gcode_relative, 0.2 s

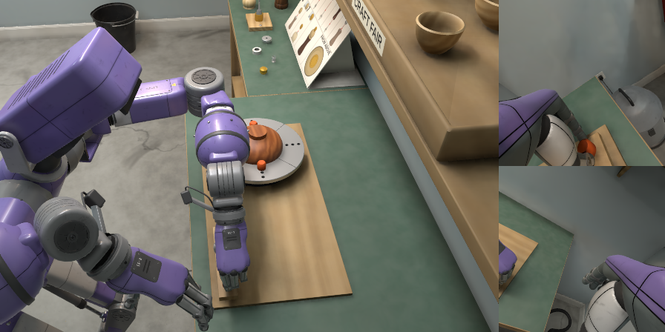R 406 -265 262, 0 0 -100, 100 0 0, 96, tips 15 -12 123, 21 106 124, 4 106 125, -13 107 122. L 469 -74 49, 0 0 -100, -25 97 0, 8, tips 15 -29 124, 15 -61 126, 6 -44 71, -10 -40 62. Base. Camera 564 -655 949, -6 72 -70, 100 9 0

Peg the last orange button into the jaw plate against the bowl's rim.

T2 G91 G1 X4.3 Y16.8 Z19.5 A0.0 B0.0 C0.0 S0.0
T2 M100 (middle) 0.0 -0.1 -1.6
T2 M100 (ring) 0.0 0.0 -1.8
